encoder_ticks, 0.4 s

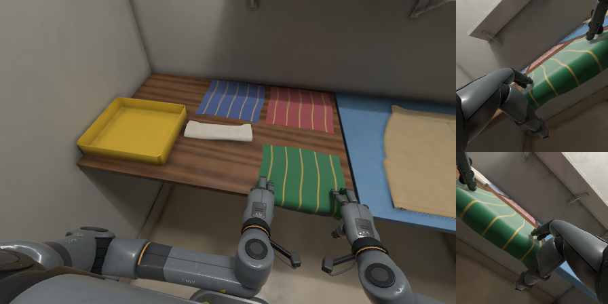R joints 11 87 -75 130 -51 -59 125, 418 -241 -13, 51 -1 -86, 86 1 51, 96, tips 16 -13 122, 29 106 123, 6 107 125, -13 40 66. L joints 19 27 -82 113 -45 -86 93, 413 -34 -16, 50 -2 -87, -87 -3 -49, 96, tips 17 13 122, 29 -106 124, 6 -108 124, -13 -41 66. Torso joints 597. Base. Head 11 50. Camera 125 15 547, 62 13 -77, 20 -98 0
2168,3036,1197,3528,1464,1376,3467,96,16,-13,122,29,106,123,6,107,125,-13,40,66,2264,2359,1113,3333,1535,1065,3108,96,17,13,122,29,-106,124,6,-108,124,-13,-41,66,597,0,0,2048,2178,2622

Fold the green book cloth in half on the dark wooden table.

2167,3028,1196,3518,1460,1378,3470,96,16,-13,122,29,106,124,6,107,125,-13,41,66,2263,2358,1113,3325,1535,1070,3114,96,17,13,122,30,-106,124,6,-107,124,-13,-41,67,597,0,0,2048,2178,2623
